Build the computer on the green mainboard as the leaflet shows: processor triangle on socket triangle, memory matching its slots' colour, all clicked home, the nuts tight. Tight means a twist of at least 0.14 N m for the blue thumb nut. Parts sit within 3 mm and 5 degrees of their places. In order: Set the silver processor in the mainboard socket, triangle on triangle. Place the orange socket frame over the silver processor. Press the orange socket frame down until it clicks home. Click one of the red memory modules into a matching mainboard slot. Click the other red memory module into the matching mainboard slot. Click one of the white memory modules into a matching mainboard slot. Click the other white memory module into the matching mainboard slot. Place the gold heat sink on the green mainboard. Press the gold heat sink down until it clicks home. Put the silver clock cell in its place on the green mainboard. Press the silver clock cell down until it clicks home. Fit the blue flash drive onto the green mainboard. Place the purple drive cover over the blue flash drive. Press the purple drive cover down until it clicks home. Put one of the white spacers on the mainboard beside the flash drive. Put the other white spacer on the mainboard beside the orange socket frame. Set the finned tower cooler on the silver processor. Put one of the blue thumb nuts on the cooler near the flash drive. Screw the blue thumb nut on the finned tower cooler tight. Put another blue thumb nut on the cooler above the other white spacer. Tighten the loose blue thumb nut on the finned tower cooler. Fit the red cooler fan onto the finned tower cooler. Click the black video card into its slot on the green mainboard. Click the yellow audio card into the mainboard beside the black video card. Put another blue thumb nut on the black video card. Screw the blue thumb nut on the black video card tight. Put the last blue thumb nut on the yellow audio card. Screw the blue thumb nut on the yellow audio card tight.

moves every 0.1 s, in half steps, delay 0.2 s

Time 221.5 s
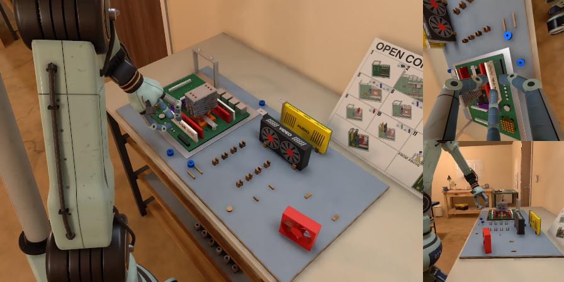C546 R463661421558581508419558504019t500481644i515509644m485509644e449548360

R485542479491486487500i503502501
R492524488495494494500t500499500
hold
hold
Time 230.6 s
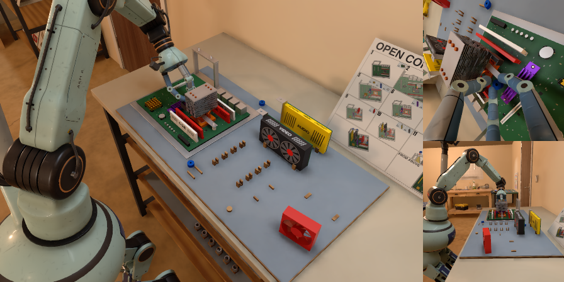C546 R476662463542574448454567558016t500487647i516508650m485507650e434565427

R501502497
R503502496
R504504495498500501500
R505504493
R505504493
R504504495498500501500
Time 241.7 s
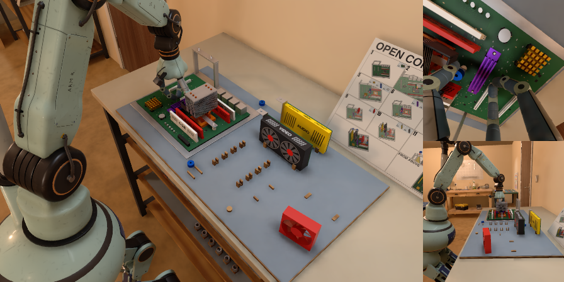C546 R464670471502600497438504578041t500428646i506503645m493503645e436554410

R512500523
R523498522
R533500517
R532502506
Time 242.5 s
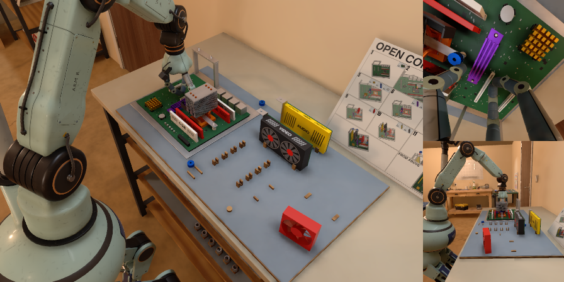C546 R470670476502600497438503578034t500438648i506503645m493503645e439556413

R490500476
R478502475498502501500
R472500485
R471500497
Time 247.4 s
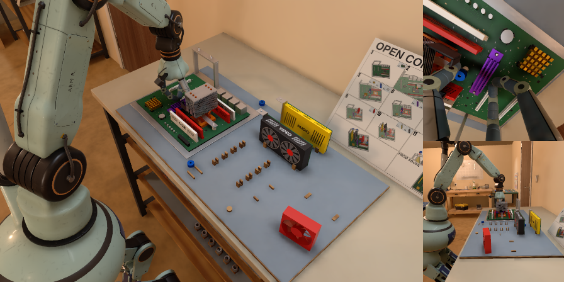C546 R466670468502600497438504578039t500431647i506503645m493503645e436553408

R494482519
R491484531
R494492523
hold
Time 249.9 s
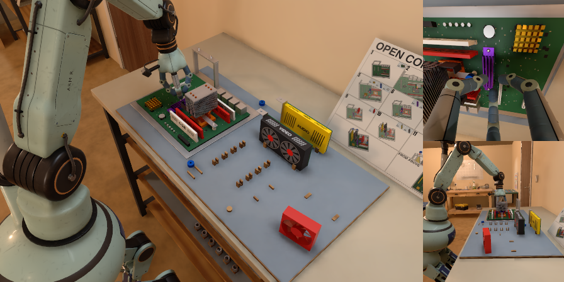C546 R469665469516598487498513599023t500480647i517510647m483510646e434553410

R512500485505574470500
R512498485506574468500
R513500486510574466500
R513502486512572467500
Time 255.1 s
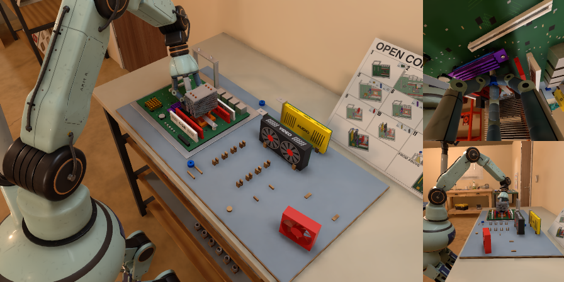C546 R478669460517587453586464464010t500485646i514507647m493506644e440565424

hold
Rt501520489m513485490
hold
R502504499500498500500t501516492i479488486m511490492
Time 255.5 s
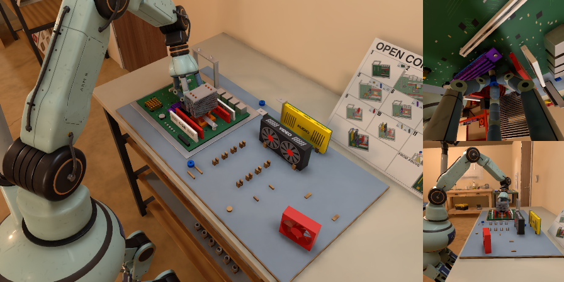C546 R477669460516587453582462457010t500485646i514506647m493507644e440565424

R502502499497488504500t500505498i492496497m503496498
R500502500497478508500t500499500i501500500m499501500
R501498502496468513500t500497500i503501500m497502500
R499494503495460516500t500496500i503501499m496503500
R496490505494446514500
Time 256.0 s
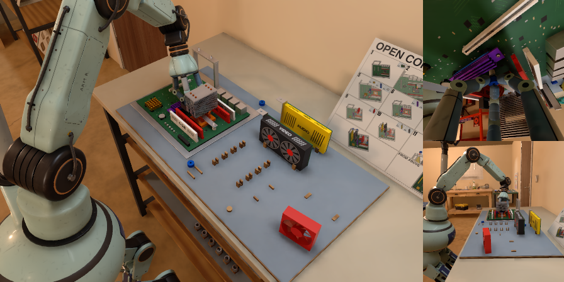C546 R478669460518587453590466472014t500483647i516508648m492507644e440565423

R493490504495434512500t500499500i502501500m497502501
R495496498496432506500i501501500m496501502
R497502495498436501500i500501500m495501502
R499508494500452500500m495500501
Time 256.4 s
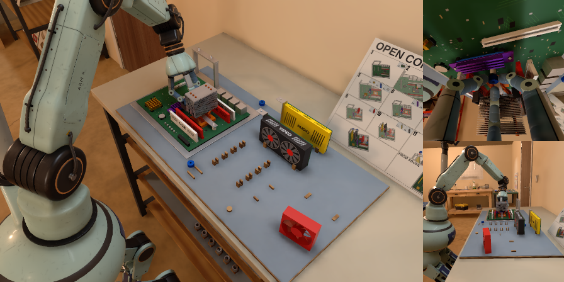C546 R477667461531587461595474516020t500481646i518508647m488510645e436560420

R500510496500470500500i499501500
R503508496500486500500
R504506498t500499500
hold
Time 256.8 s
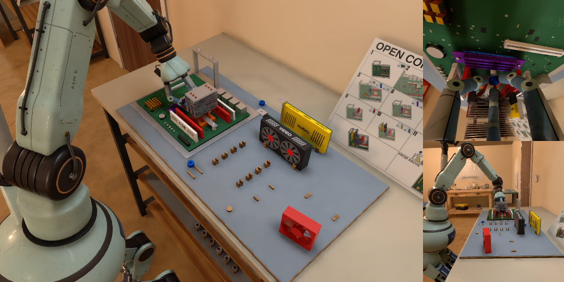C546 R477669460540587470588474541023t500481647i518510647m484510646e434557417

Rm499501501
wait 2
Rt500505500i495497499m503498500
Rm504498500
Rt500505500i495497500m504498500
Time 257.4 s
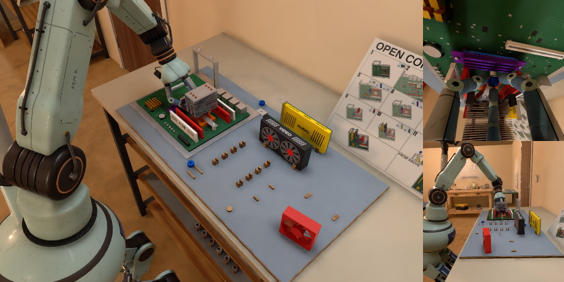C546 R478669460540587470588474541022t500481647i517509647m484509647e434557417

Rt500500499i500501500m504498500
Rt500499499m504497500
Rt500506498i493496497m505497498
Rt500514495i484490491m513492492
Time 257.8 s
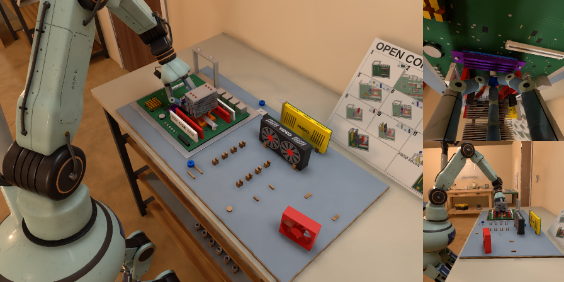C546 R478669460540587470588474541017t500482646i515509647m488507647e434557417

Rt500517493i480488488m517490488
hold
Rt500515492i482487488m514491491
Rt500516492i481486488m511493493
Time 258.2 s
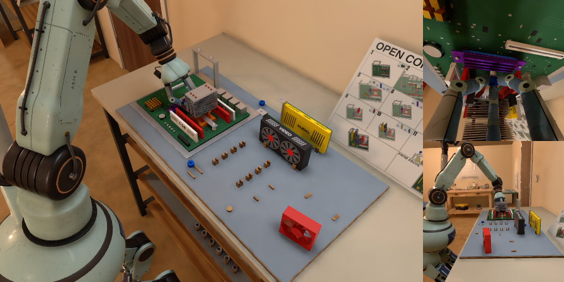C546 R477669460540587470588474541010t500485647i512508647m492505644e434557417

Rt500517491i480486486m512492492
Ri480485486m513492492
R502502499500508500500t500518490i479484485m514491491
R502502499500524500500t500519489i478483483m515491490
R503504501500534500500
R503504501501538502500t500521488i476483481m516489489
R503504501501538502500
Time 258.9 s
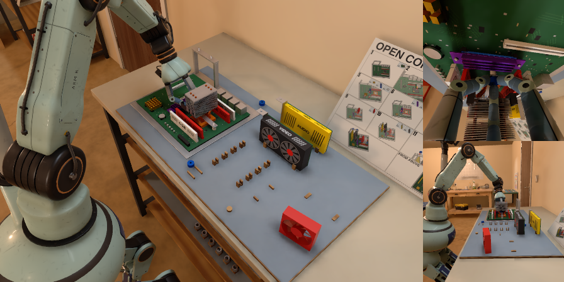C546 R478669460535586464593474527010t500485646i513507646m492506644e435559419

R503504501500538500500
R502504499500538500500
R502504499501538502500
R502504499503540496500i477482482m515488489
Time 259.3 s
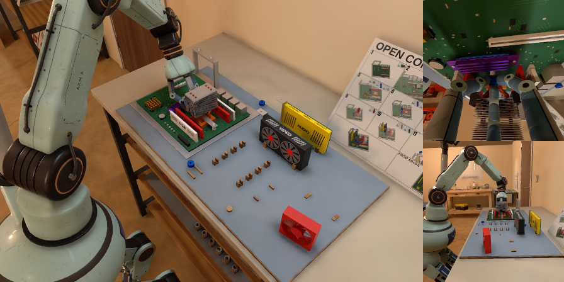C546 R478669460525586456596474503010t500485646i513507646m492506644e439563422

R502504499505540488500
R500504500508540480500
R499504498509540478500
R502504499507532483500t501520488i475484482m513487490
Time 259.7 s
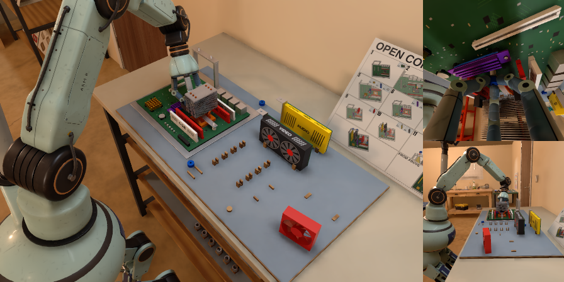C546 R478669460517587453590467471010t500485646i514506646m493507644e440565424

hold
R502504499501504497500t501520489m511486491
hold
Rt501520489i473486481m510485491
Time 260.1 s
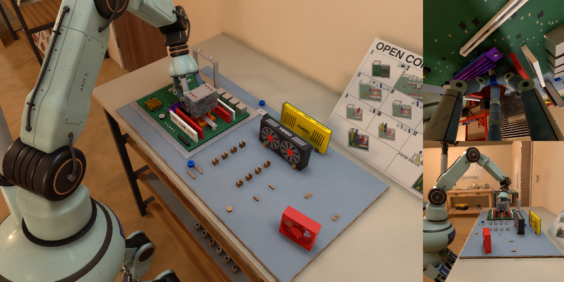C546 R477669460517587453582461458011t500485646i515505647m494507644e440565424

R503502501499494503500t501511495i485492492m506493496
R503502501497484508500t500500499i500499500m501500500
R501500502497472513500t500498500i502501500m498501500
R499496503497464515500t500497500i503501500m497502500
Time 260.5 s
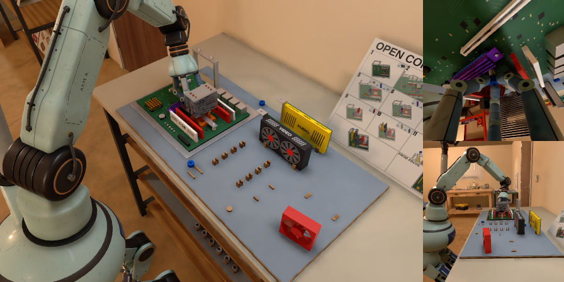C546 R477669460517586453585463463012t500484646i515506647m494507644e440565424

R498492505494452514500
R496490505493440513500m498502500
R494494501494432510500i501501500m495502501
R494498496497430504500t500499500i500502500m494501502
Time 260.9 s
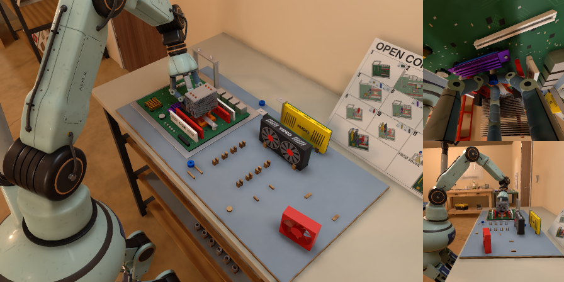C546 R477668461524587456596472497017t500481646i518507647m491509644e438563422

R497504495500444500500m494501502
R499508494500462500500i499502500m496500502
R503510496500480500500m497500501
R504508498500492500500
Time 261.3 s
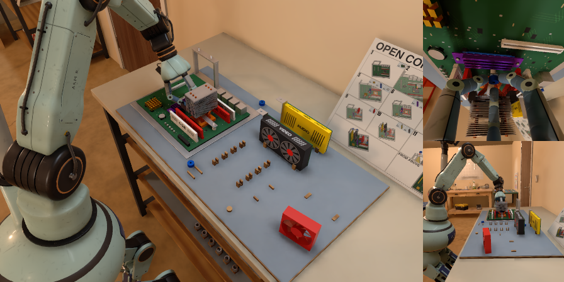C546 R477668460539587468589474538022t500481646i518509647m485510646e434557417

R504504498
R501502497
hold
hold
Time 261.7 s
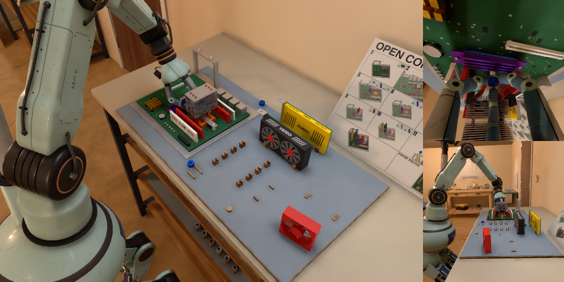C546 R477670460540587470588474541023t500481646i517510647m484510646e434557417

hold
Rt500504500i494497499m503498500
hold
Rt500504500m504498500
Rt500499500i500500499m504498500
Rm502499500
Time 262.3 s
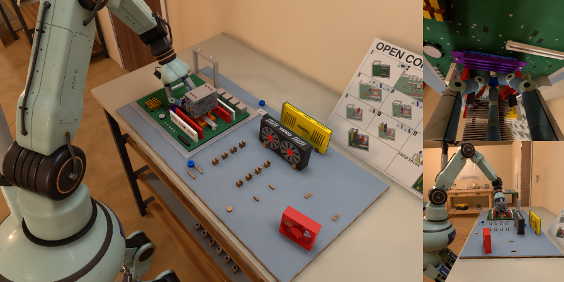C546 R477669460540587470588474541017t500483647i515509647m487508647e434557417

Rt500508496i489494494m508495495
Rt500514494i481489490m516491490
Ri482490491m514492491
Rt500513493i481489489m516491490
Rt500514493i481488488m512494493
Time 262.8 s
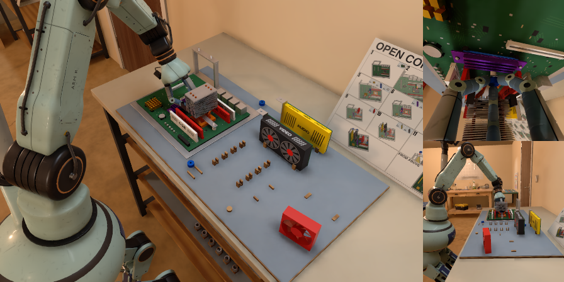C546 R477669460540587470588474541011t500485646i514508646m491505644e434557417

Rt500515493i480487487
Rt500515492i479487486m513493493
Rt500516491i478486485m514493492
R503502501500508500500t500517491i477485484m514492492
R503502501500524500500t500518490i476484483m515492491
R503502501501534502500i475484482m516491491
R503502501501538502500
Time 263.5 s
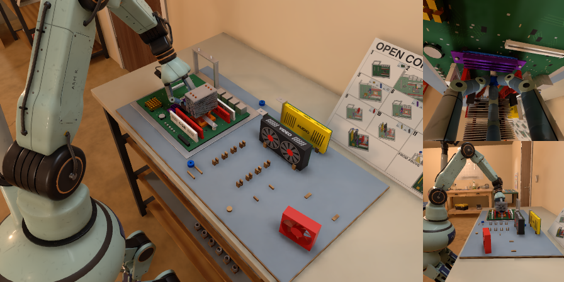C546 R477669460536586465592474531011t500485646i514507646m492505643e435558418

R503502501500540500500t500519489i473485481m515490490
R503504501500540500500
R503504501501540502500
R503504501501538502500
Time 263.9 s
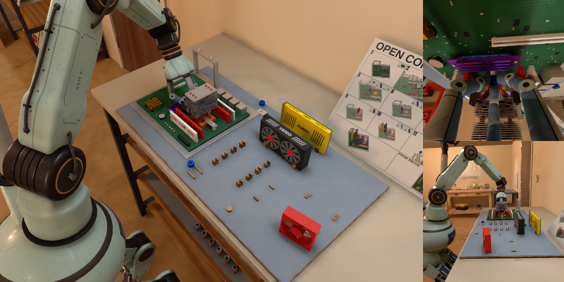C546 R477669460526586457596474507010t500485646i514507646m493506644e438562422

R503504501503538496500
R502504499506540486500m513490491
R502504499508542480500
R502504499508542480500
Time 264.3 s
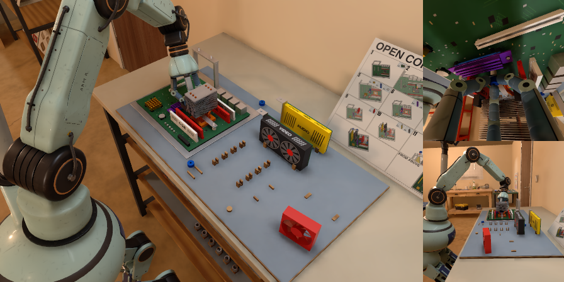C546 R477669460517587453593470478010t500485646i515506646m493506644e440565423

R502504499507532483500
Rt501519489i471488480m511488492
hold
Rt501519489m510486492
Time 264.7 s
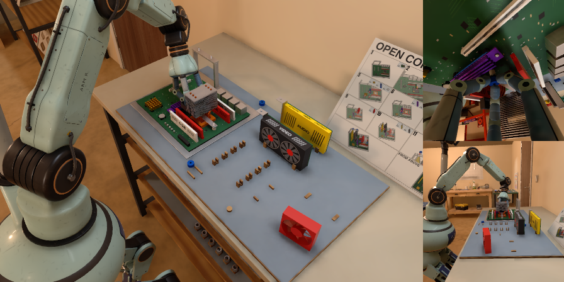C546 R477669460517587453582461458011t500486646i515505647m494507644e440565424

hold
R504502498499494503500t501510495i484494491m505493496
R503500501497484508500t500499500i500500501m501500500
R501498502497472511500t500498500i502501500m498501500
R500496504496464513500t500497500i503501500m497503500
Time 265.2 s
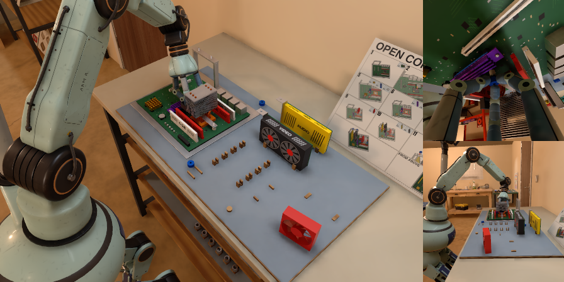C546 R477669460517587453587464466013t500484646i516506647m493507644e440565423

R498492505494454514500i502501499
R495490503493440513500
R493492499494434510500i501502500m496501501
R494498496497432504500t500499500i500502500m494501502
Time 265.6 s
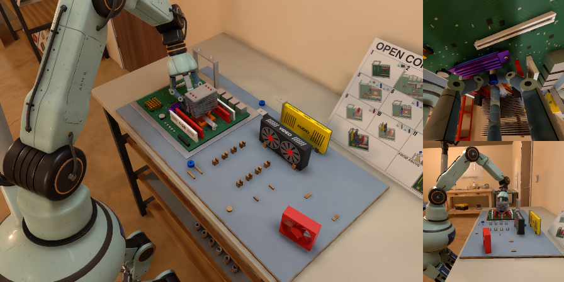C546 R477667461526587457596473504018t500482646i519507647m491510644e438562422

R497506495500442500500i499502500m494500502
R500508496500460500500t500499501i499502500m495500502
R504508495500478500500m497500501
R504508495500492500500
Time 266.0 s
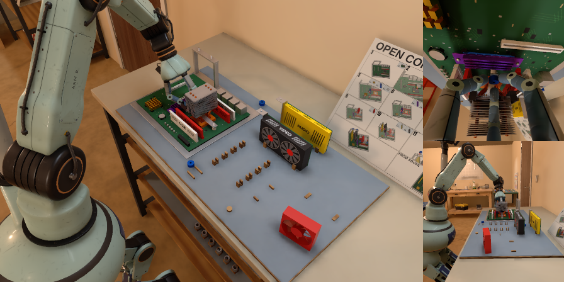C546 R477668460539587469588474539023t500481646i518509647m484510646e434557417

hold
R500502500
hold
hold
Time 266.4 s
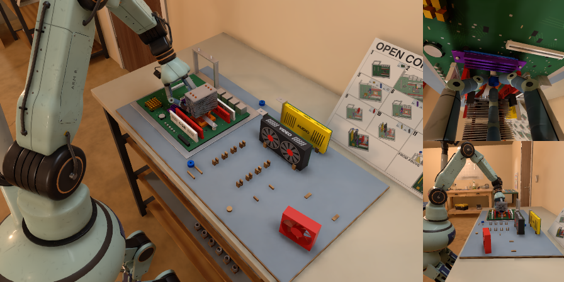C546 R477669460540587470588474541023t500480647i518510647m483510646e434557417

hold
Rt500506500i495498500m504498500
hold
Rt500506500i495498500m504497500
Rt500500499i500500499m504497500
Rm504497500
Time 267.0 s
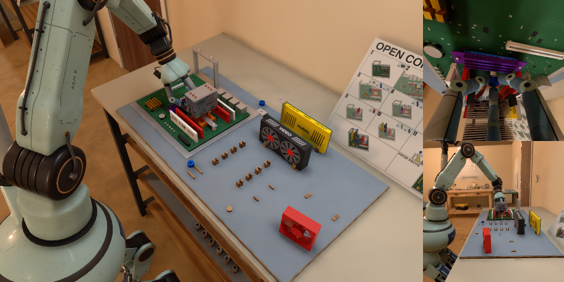C546 R477669460540587470588474541017t500484648i515509647m486508647e434557417

Rt500510495i489493494m509495495
Rt500518492i480488489m516491489
Rt500518492m517491488
Rt500518491i480488488
Ri480487487m513492492
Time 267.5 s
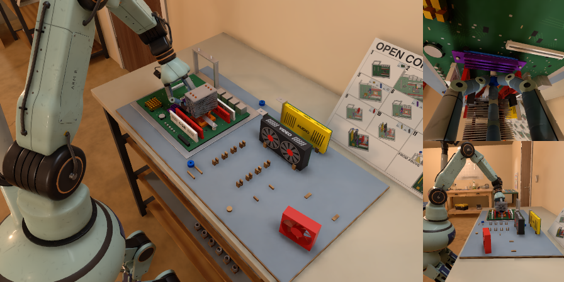C546 R477669460540587470588474541011t500485647i514508647m491505644e434557417

Rt500519491i479486487
Rt500519490i478486485m514492491
Rt500520489i477485484m515491490
R503502501500508500500t500521488i476484483m516490489
R503502501500524500500t500522488m517490489
R505502502501534502500t500522487i475483481m517490488
R505502502501538502500
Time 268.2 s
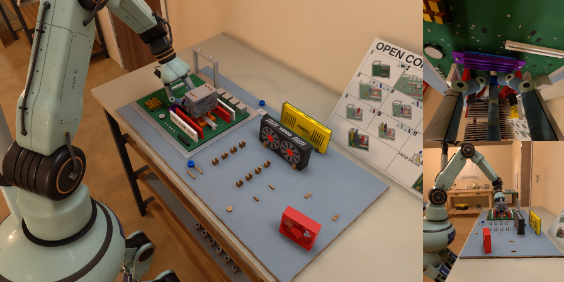C546 R477669460536587465592474530011t500486647i514508646m492506644e435558418

R504502500500540500500
R504502500500538500500t501521488i475485482m517487487
R506502499500538500500
R505502497498540501500
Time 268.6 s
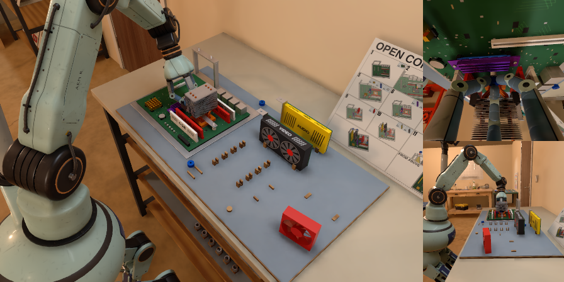C546 R477669461527587458596474507010t500487646i514505646m492508645e438562421

R504504498501540497500t501521488i474489483m516484487
R504504498505540488500
R503502496508540480500t501521488i473492484m514481487
R503502496507540478500
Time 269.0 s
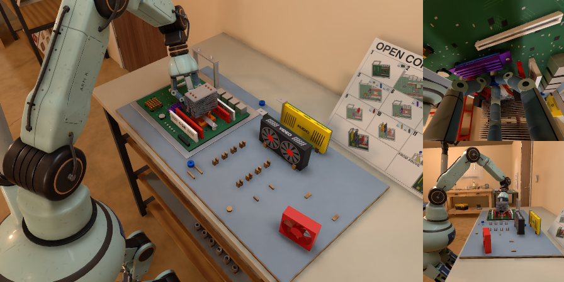C546 R477669461517587453593470478011t500486646i515503645m493509645e440565424

R503504496505532484500t501521489i472494484m513480487
R503504496503516492500t501521489i471494484m513479487
R503502496501506497500t501521488m512478486
Rt501521488i470495483
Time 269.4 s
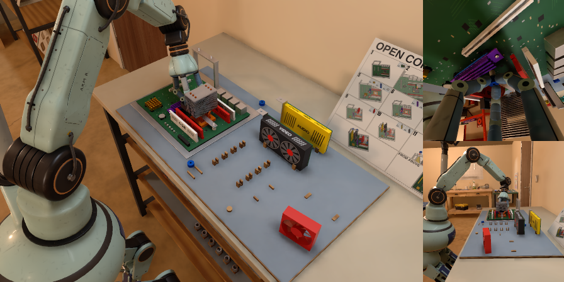C546 R477669461517587453582462458011t500487646i515503646m494509645e440565424

Rt502521488m511477486
Rt501511495i485495493m508490494
R499500498t500501500i501498500m500501500
Rt500498500i503498500m498502500
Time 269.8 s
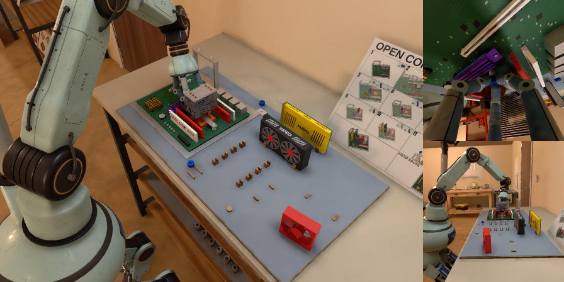C546 R477669461516587453582462458010t500486646i514506646m493509645e440565424

Rt500496499i504500499m496503500
R500502500t500496499m495503500
Rt500497500
R499498503i501501500m497501500
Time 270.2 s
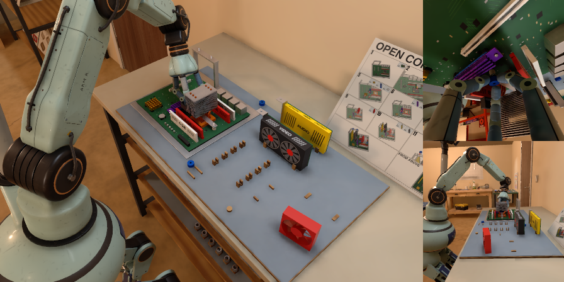C546 R477669460516587453582461457019t500482646i519506646m490511645e440565424

R499496503i499502500m496500501
R497492504i498503501m495499502
R496484509t500499500m496498502
R497480511i499502501m497499501
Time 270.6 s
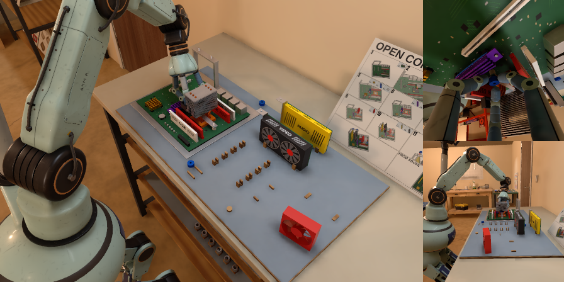C546 R477668461516587453582461457022t500481646i518508646m485511646e440565424

R497480511
R497484508m499500500
hold
hold
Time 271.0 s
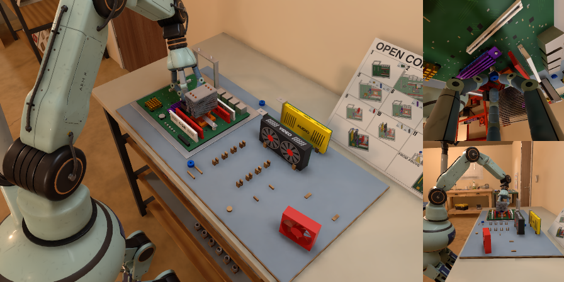C546 R476664463516587453582461457024t500480646i517510647m483510647e439564423

R500500500
hold
R500488500t500496500i503502500m496502500
R500466500
R500446496504502498500
R500434487508504498500
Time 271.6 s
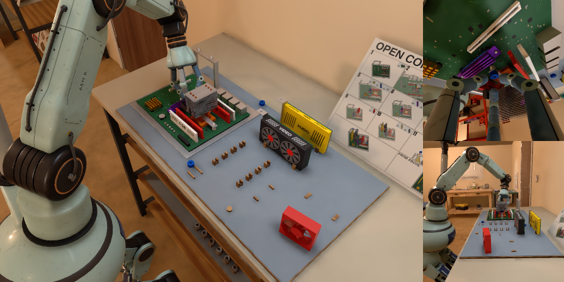C546 R476662463516587453582461457027t500478646i519510647m482511647e438563422

R502430468518510500500m499500500
R505436444531518500500
R505450426541524501500
R505464417547530503500
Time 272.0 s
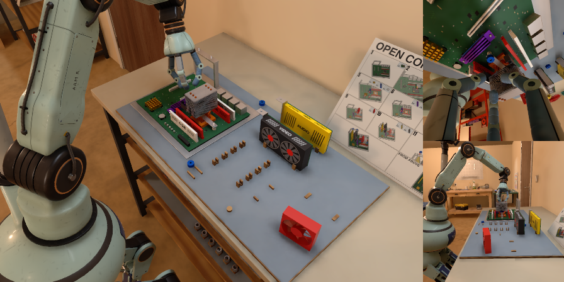C546 R476648459515591461579466449031t500476646i520512647m479512647e435552407

R505486417547530505500
R506504414548530507500
R506522414546532510500
R504536415545532513500
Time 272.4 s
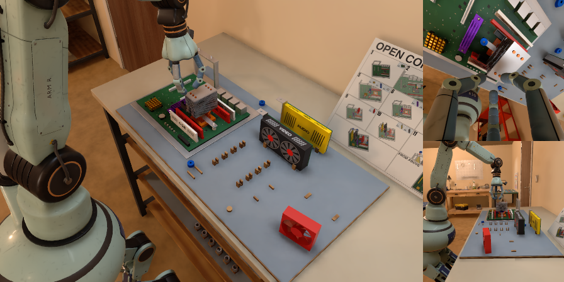C546 R477643439506600498564494423032t500476646i520512647m479512647e424541381

R505550417544530516500
R507558416543528518500
R507564416544528520500
R507566416542528521500
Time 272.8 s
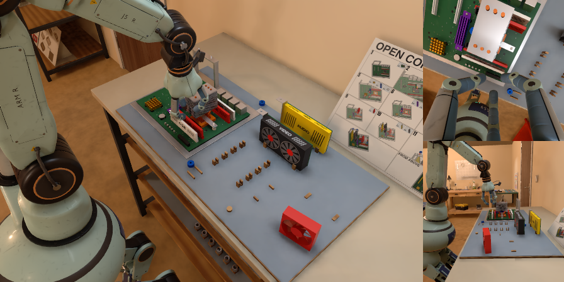C546 R477652424499596527545525414032t500476646i520512647m479512647e417539375

R507566420539526523500
R507558434533522521500
R504548446527516518500
R502534465517510512500
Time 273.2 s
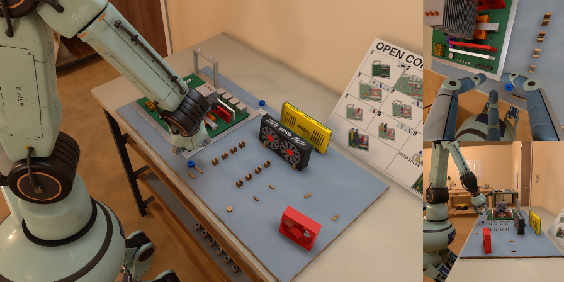C546 R478665407492582557521557420032t500476646i520512647m479512647e437543377

R503520483509506504500
hold
hold
hold
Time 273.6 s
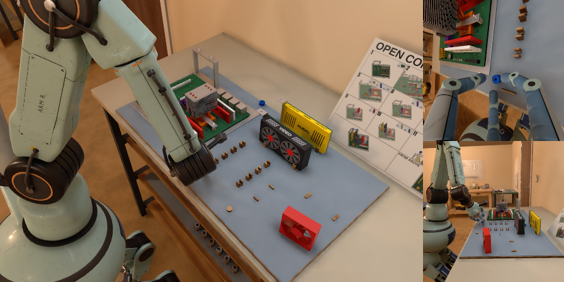C546 R479671401491574567511568427032t500476646i520512647m479512647e448547373

hold
hold
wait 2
R496506506499498503500
R493512513
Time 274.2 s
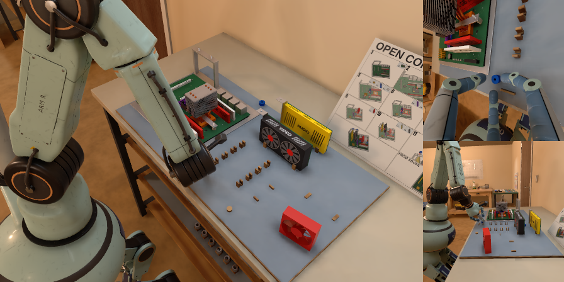C546 R479671401491574567511567427032t500476646i520512647m479512647e447547373

R495518516
R497518517
R497514513
R499508507
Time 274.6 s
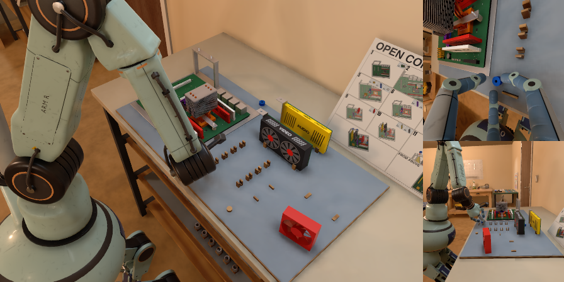C546 R478674404489574566511567427032t500476646i520512647m479512647e450549374

R500504504
hold
Ri501502500
hold
